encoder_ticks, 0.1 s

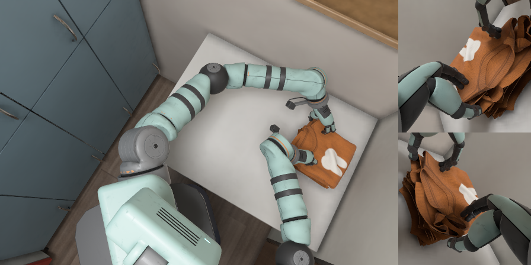R joints 92 1 -80 66 82 -117 144, 520 119 93, 7 -7 -99, 93 -36 9, 44, tips 13 11 104, 18 67 106, 3 68 105. L joints 61 49 -42 67 115 -71 -27, 625 213 92, 7 -7 -100, -46 88 -9, 45, tips 13 -10 105, 18 -68 105, 3 -68 105. Torso joints 234. Base. Camera 163 56 1146, 6 22 -97, 96 -28 0
3097,2060,1135,2798,2977,721,3689,44,13,11,104,18,67,106,3,68,105,2744,2601,1566,2813,3351,1245,1738,45,13,-10,105,18,-68,105,3,-68,105,234,0,0,2048

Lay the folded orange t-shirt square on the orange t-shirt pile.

3096,2062,1146,2798,2985,726,3689,45,13,11,104,18,67,106,4,68,105,2749,2606,1558,2818,3349,1238,1758,45,12,-10,104,18,-68,105,4,-67,105,234,0,0,2048
